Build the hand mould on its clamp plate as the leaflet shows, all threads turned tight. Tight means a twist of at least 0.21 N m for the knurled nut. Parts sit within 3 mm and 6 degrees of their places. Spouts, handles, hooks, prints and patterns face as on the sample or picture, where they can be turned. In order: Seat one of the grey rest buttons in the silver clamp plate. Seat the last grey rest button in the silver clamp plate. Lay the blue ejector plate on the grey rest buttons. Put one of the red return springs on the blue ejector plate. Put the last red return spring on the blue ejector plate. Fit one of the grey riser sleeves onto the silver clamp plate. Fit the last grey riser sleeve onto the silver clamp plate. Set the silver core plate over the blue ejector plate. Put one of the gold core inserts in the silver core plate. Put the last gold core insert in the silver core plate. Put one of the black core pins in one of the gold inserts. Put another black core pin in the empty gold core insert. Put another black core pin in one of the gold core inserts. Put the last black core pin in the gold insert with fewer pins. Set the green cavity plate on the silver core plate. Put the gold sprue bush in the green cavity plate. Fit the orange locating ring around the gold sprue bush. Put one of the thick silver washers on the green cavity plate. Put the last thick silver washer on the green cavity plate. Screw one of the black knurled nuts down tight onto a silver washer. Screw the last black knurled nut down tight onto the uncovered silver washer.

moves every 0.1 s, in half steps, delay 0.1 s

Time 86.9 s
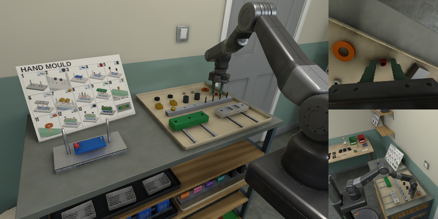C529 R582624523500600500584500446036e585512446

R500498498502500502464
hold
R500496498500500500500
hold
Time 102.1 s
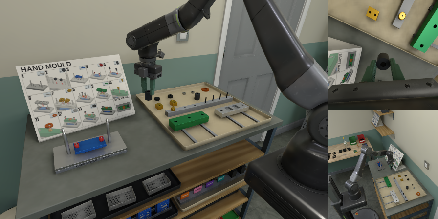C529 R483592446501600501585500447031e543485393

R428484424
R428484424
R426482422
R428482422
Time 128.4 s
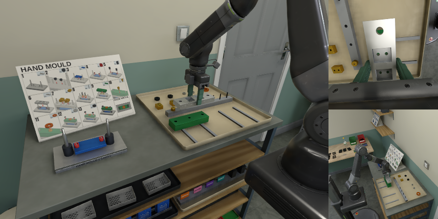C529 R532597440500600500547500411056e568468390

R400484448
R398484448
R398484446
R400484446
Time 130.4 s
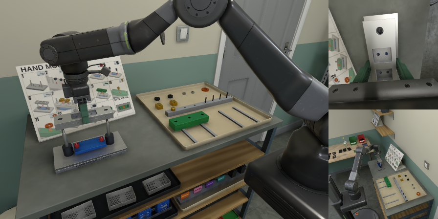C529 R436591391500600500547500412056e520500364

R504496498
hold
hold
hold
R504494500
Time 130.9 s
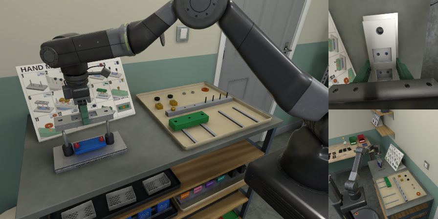C529 R436591391500600500547500412056e519501364

R506494502
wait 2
R504494498
hold
R502498498
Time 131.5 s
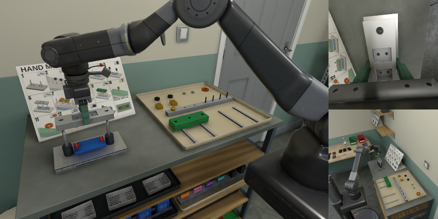C529 R436591391500600500547500412056e520501364

R500506496
R500516496
R502522498500500498500
R502532500
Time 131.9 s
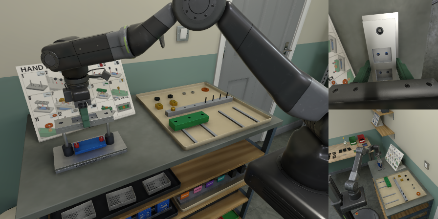C529 R436594390500600500547500412056e519502364

R502546500
R504554498
R504552498
R502542498
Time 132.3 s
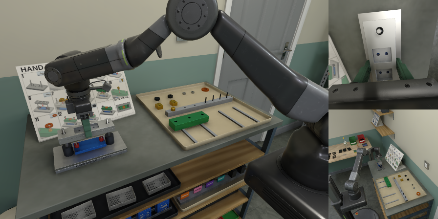C529 R436605390501600500547499412056e516506364

R502526498
R504512498
R504502498500500502500
R504502500500500502510
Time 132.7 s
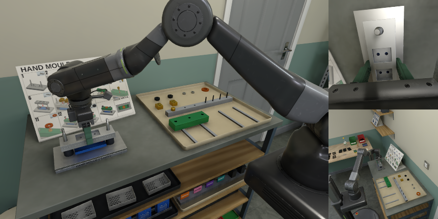C529 R436611390501600500547500412056e514510364

R504498500500500500509
hold
hold
hold
R502498498
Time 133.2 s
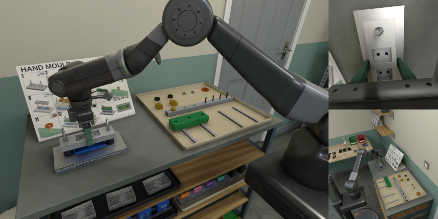C529 R436611390500600500547500412065e514510365

hold
hold
hold
R504482500
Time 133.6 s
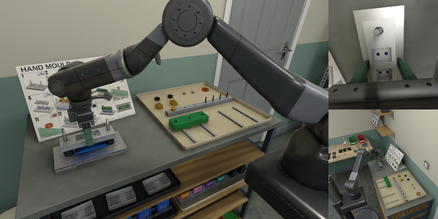C529 R436611390500600500547500412065e514510364

R504460500
R502428500
R504406502
R514400514
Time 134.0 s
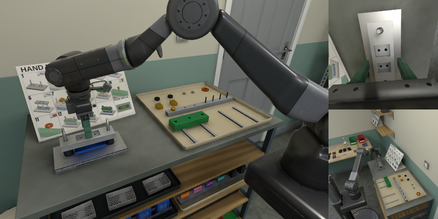C529 R436601390500600500547500412065e516506364

R526412534500500500491
R544452560
R558492580
R566514590
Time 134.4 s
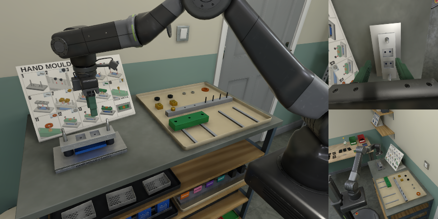C529 R442587400500600500547500412056e523497367

R566514592
R566514592
R566514590
R566516590
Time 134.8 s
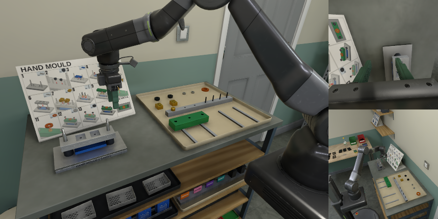C529 R456591419500600500547500412056e528493377

R566516590
R566514590
R566514590
R566514590
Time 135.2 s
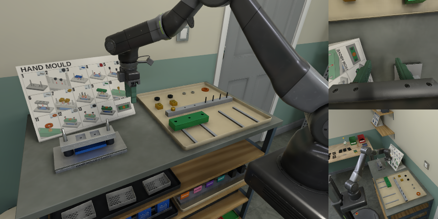C529 R469594439500600500547500412056e533492388

R566516592
R566516592
R566516590
R566516590
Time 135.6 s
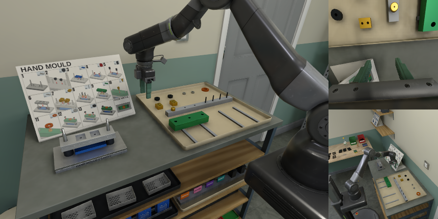C529 R483598459500600500547500412056e538493399

R564522586500502500500
R554544574
R542564556
R524562530
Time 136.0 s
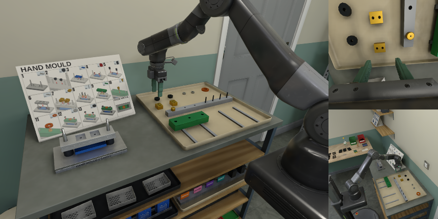C529 R495606476500600499547499412056e542498411

R510544510
R502522500
hold
hold
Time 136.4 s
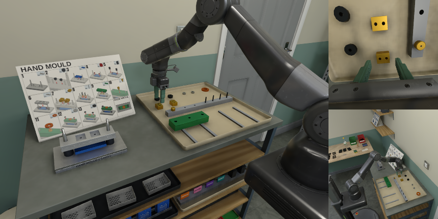C529 R497614478500600499547499412056e541504415

hold
hold
hold
R500498498
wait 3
R502506498
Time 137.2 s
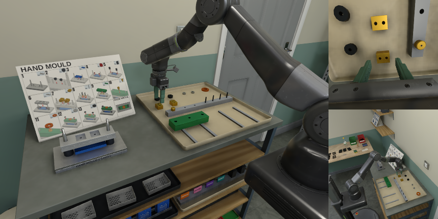C529 R496614478500600500547499412056e541504415

R502516498502500502500
R502528500
R504534500
R502530500
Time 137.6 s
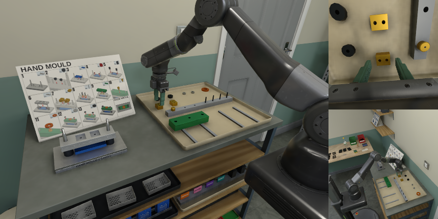C529 R496619478500600500547501412056e540505416

R502518498
R502506498
hold
hold
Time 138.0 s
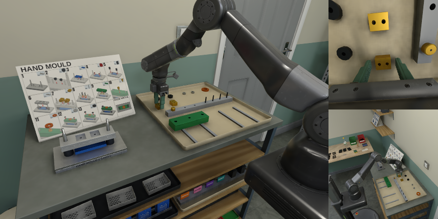C529 R496622478500600500547500412056e539508417

R502498498500500500460
R502498498500500500460
R502498500500500500460
R502498500
hold
R502498498500500500463
hold
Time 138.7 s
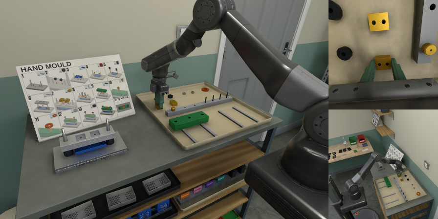C529 R496622478500600500547500412036e539508417

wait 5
R502482500
R500464498
R494434490
R488416476
